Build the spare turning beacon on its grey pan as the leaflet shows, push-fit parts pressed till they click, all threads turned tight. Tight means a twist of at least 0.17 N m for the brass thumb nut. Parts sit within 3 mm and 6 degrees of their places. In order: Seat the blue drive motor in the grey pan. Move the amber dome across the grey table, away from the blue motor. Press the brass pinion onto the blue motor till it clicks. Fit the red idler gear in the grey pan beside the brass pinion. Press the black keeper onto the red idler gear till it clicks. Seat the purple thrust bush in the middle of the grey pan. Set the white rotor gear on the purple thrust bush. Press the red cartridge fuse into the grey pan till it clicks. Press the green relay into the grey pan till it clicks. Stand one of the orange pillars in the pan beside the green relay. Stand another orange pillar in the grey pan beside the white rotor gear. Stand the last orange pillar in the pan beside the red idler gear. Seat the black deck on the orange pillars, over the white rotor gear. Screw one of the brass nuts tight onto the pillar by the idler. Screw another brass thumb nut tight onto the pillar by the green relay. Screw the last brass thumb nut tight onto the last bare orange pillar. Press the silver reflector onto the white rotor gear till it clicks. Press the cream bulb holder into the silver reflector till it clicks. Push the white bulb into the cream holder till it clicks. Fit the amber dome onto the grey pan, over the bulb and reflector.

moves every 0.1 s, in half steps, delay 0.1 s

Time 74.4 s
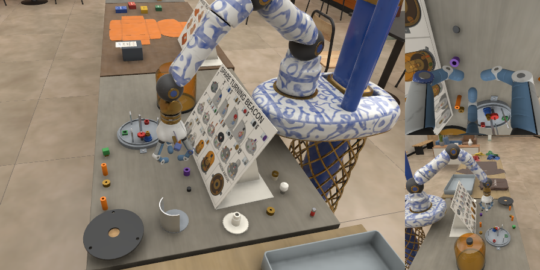C537 R482667435500600500405500532034t500475633i522512633m479513632e535547457

R553524432500564500500
R538528450500548500500
R524530471500528500500
R511524487500514500500
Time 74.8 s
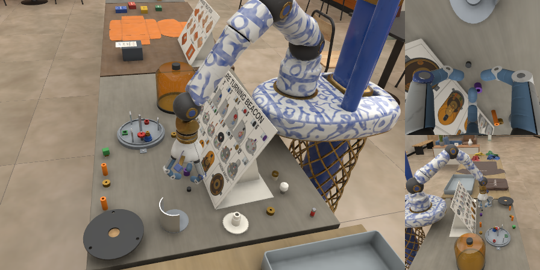C537 R493672421500600500429500570034t500475633i522512633m479513632e543550445

R504514495
R501506498
hold
hold
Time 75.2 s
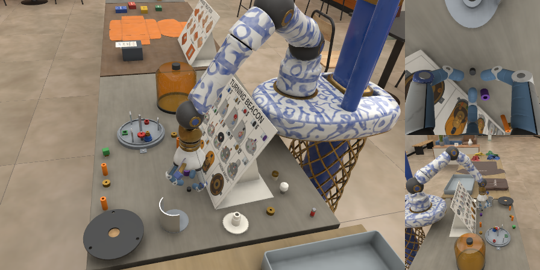C537 R494676419500600500433500575034t500475633i522512633m479513632e543553443

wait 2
R500502500t500501500i499500500
R500506500t500503499i496498498m503498499
R498510499t500502500i498499500m502499500
R498510499t500501500i499499500
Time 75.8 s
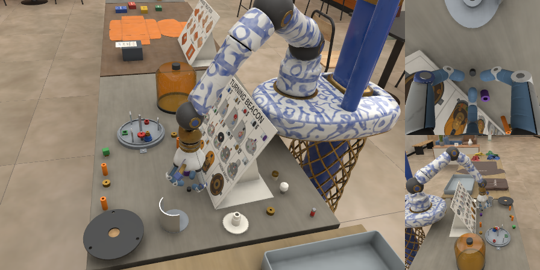C537 R494677419500600500433500575030t500476632i520511632m480512632e543554443

R498510499t500503499i497498499m503498499
R500510500t500499500i499500500m500499500
R500510500t500502499i497498498m503498498
R500510500t500500501i501501501m500500501
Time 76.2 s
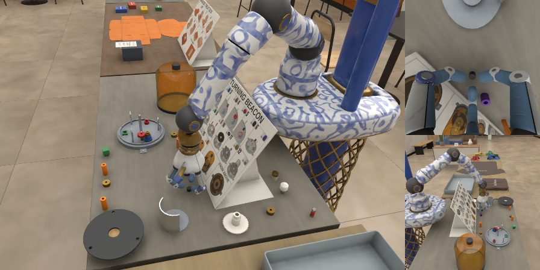C537 R494680419500600500433500574027t500477632i518510632m482510632e542555442

R500510500t500501500i498499500m502499500
R499510502i501501501m499501501
R499510502
R500510500t500500501
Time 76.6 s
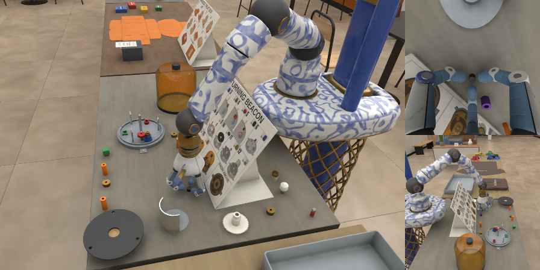C537 R494682419500600500433500574025t500479632i517510632m482510632e541557442

R500508500
R500506500
R500504500
hold
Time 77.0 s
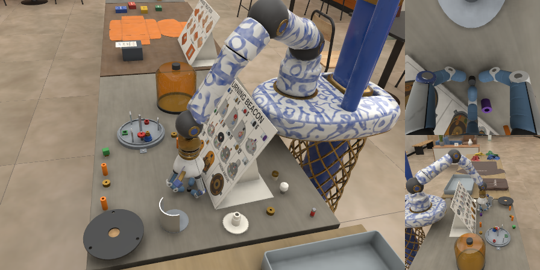C537 R494684419500600500433500575026t500478633i518511632m482511632e541558442

R500502500
R500504500
R500504500
R500500500
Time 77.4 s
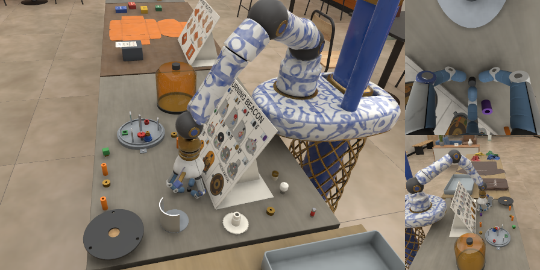C537 R494684419500600500433500574026t500479632i518511632m482511632e540559442

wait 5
Rt500501500
Rt500505500i496498500m504498500
hold
R500500500500498500500t500504500i496498500m504498500
Rt500504500i496498500m504498500
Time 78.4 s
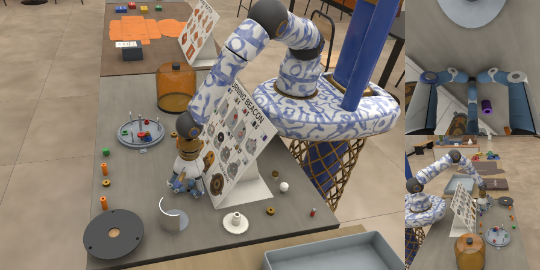C537 R494684419500600500433500574018t500483632i515509632m485509632e540559442

Ri496498500m504498500
Rt500504500i496497500m504497500
R500502500500498500500t500504500i496497500m504497500
Rt500500499i499499499m501499499
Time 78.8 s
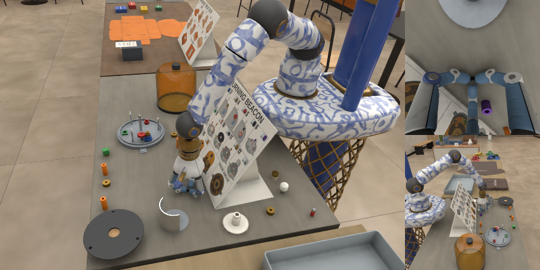C537 R494684419500600500432500574011t500487633i512507633m488507633e540559442

Rt500502498i497498497m504498497
R500502500500498500500i496498497
Rt500503498m504498497
Ri496498498
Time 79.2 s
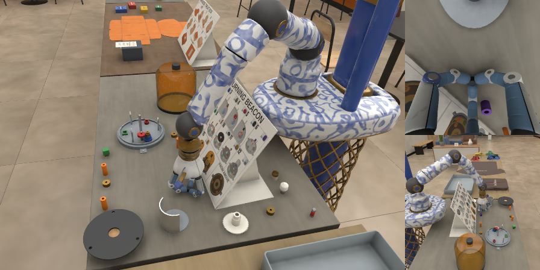C537 R494684419500600500431500573010t500487632i511506632m489507632e540559442

hold
Rt500503499
hold
R500490500
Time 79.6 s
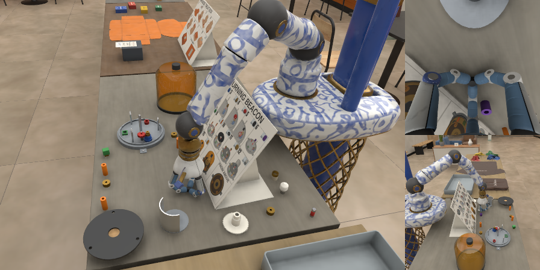C537 R494684419500600500431500573009t500487632i511507632m489507632e540559442

R499478502
R494458511500492500500
R485440522500480500500
R467438543500462500500
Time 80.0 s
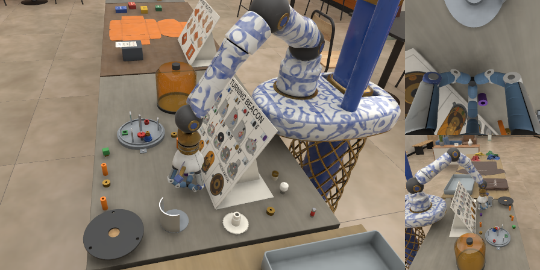C537 R493678420500600500428500570009t500487632i511507632m489507632e541555443

R450448565501444498500
R443464577501434498500
R437476581500428500500
R437486581500428500500
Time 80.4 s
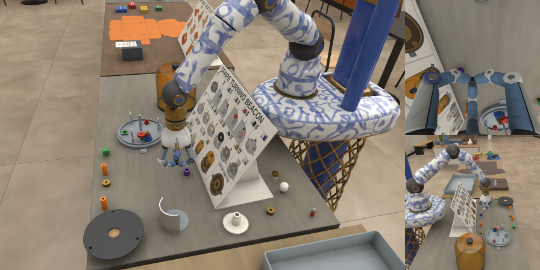C537 R481667437500600500404500527009t500487632i511507632m489507632e533547459

R437490581500428500500
R437492581500428500500
R440490580500428500500
R440490580500428500500
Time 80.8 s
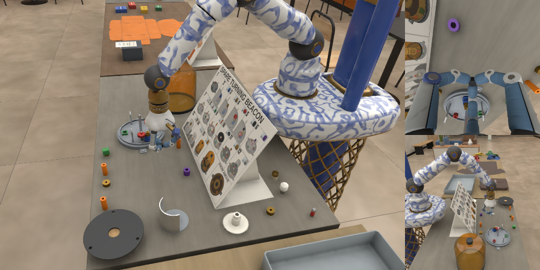C537 R469666452500600500402500480009t500487632i511507632m489507632e526547470

R437490581500428500500
R438492579500430500500
R441494576499432502500
R453504562499444502500t500503498i496497498m503497499
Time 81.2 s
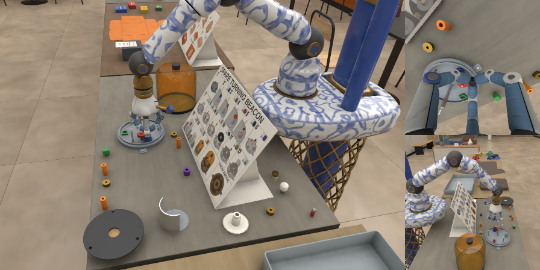C537 R456664470500600500425500433009t500487632i511507632m489507632e519551485

R467518543500460500500
R483522523500478500500
R495516509500492500500
R499508502499498502500
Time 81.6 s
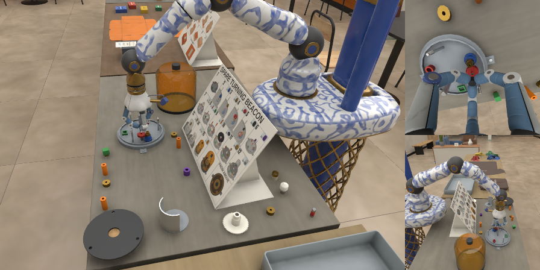C537 R450667478501600500445500417009t500487632i510506632m488506633e514557493

hold
hold
hold
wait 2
Rm505498497
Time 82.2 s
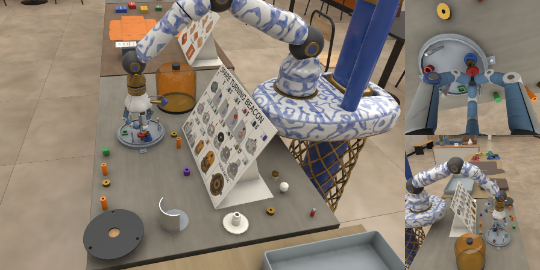C537 R450668478500600500445500416009t500487632i510506632m488506633e514557493

hold
hold
R500500500
R501504498
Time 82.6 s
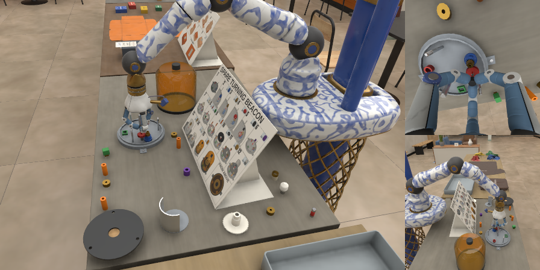C537 R450668478500600500445500416009t500487632i511506632m489507632e514557493

R499508497
R498510499
R500512500
R500510500
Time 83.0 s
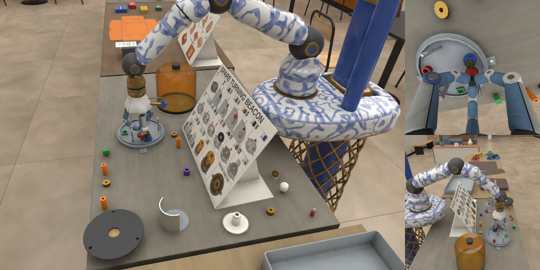C537 R449669478500600500445500416009t500487632i511506632m489507632e513558493

R500508500
R500506500
R500506500
R500504500
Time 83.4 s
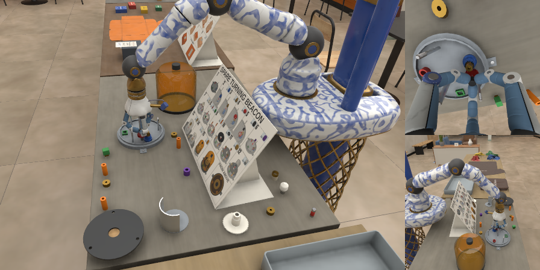C537 R449671478500600500445500416009t500487632i511506632m489507632e513560492

R502504501
R502504501
R500506500t500502499m504496497
hold
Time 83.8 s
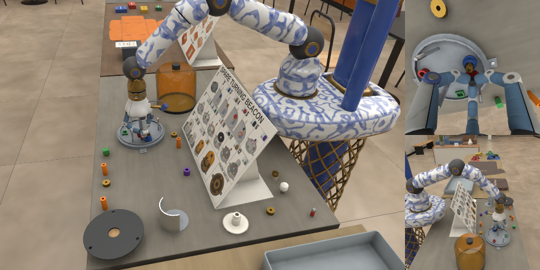C537 R450672478500600500445500416009t500487632i511506632m489507632e512560492

R500504500
R500504500
R500504500
R500502500
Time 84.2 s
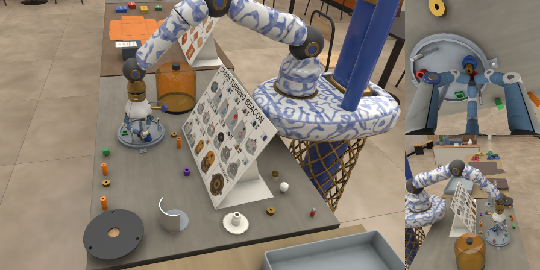C537 R449673478500600500445500416009t500487632i510506632m489506632e512561492

R500504500
hold
R500504500m503498498
R500500500
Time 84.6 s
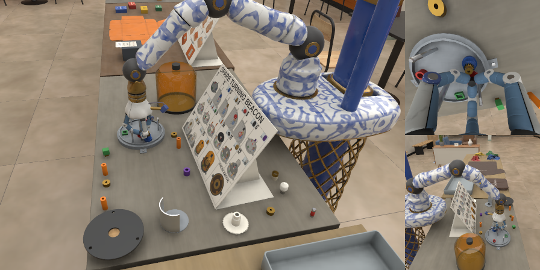C537 R449674478500600500445500416009t500487632i510506632m489506632e512561492

hold
hold
hold
hold
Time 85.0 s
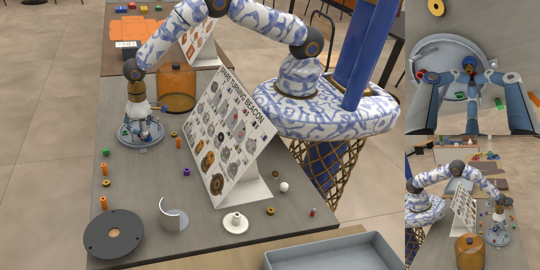C537 R449674478500600500445500416009t500486632i510506632m489506632e512561492

hold
Rt500502499i498499499m502499499
R500500500500498500500t500499500i499500500m501500500
Ri501500500m499500500
Rt500498500i502501500m498501500
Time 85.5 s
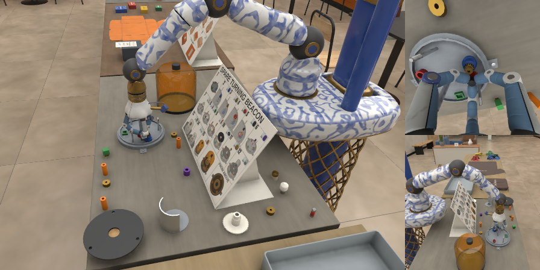C537 R449674478500600500446500416010t500486633i511506632m489506632e512561492

R500500500500498500500t500498500i502501500m498501500
Rt500497500i503502500m497502500
R500492500500500500500
R500482500500504500500
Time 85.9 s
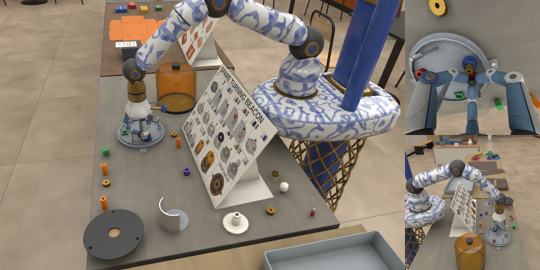C537 R449674478500600500446500416016t500483633i513508632m486507632e512561492

R502478501i501501500
R501480503i501501500
R499488502
hold
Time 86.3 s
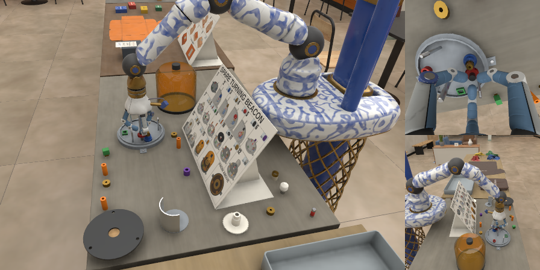C537 R450669478500600500445500416019t500482633i515509632m485508632e513559493

hold
Rt500503500i498499500m502499500
Rt500505500i496497500m504498500
R500500500500498500500t500505500
Rt500505500i496497500m504498500
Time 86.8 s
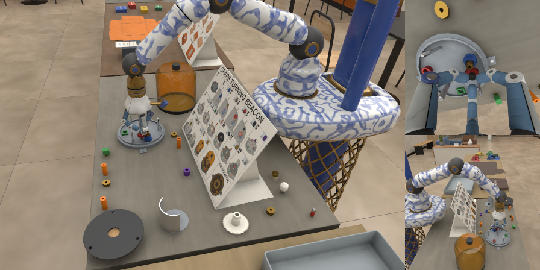C537 R450669478500600500445500416013t500486633i513507633m487507632e513558493

Rt500504500i496498500m504498500
R500498500500498500500t500504500i496498500m504498500
Rt500505500i496498500m504498500
R500502500t500505500i496498500m504498500
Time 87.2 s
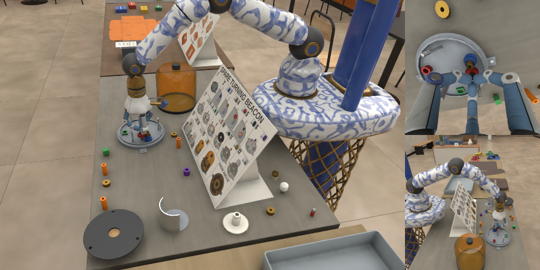C537 R449669478500600500446500416003t500491633i508505633m492505632e513558493

R500504500t500504500i496497500m504498500
R500504500t500502499i498498499m502499499
R500504500t500504497i496497496m504497497
R502504501t500504497i495497496
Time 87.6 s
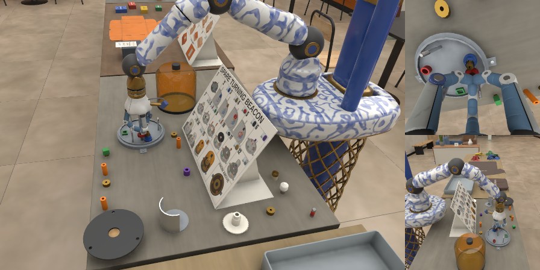C537 R449670478500600500446500416000t500493634i507504634m493504634e513559493

R502504501t500507496i491495494m508495494
R500506500t500514490i483490485m517490485
R500508500t500520483i476486474m524486474
R500508500t500519483i476486473
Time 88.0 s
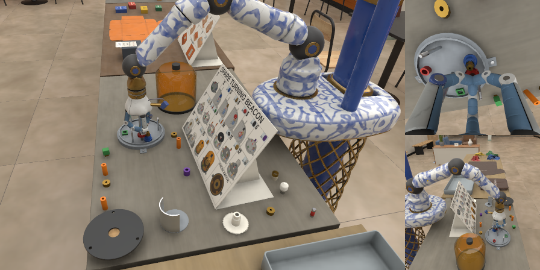C537 R450670478500600500446500416000t500495632i506504633m495504632e513559493

R500510500t500518484i476486474m523486475
R500510500
R500512500
R500514500
R500516500
